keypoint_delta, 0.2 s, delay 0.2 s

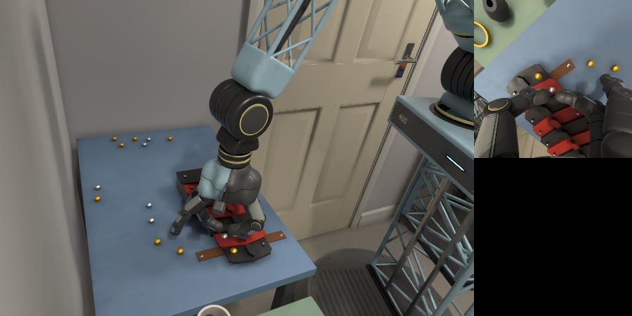R 32 510 512, 0 100 0, -96 0 26, 8, tips 0 -18 159, 30 95 176, 0 14 161, -30 96 176. Camera 555, 6 54 84, 99 -11 0

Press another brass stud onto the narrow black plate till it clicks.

R469492489512500489487500513t500493499i500525484m500508499r500525485
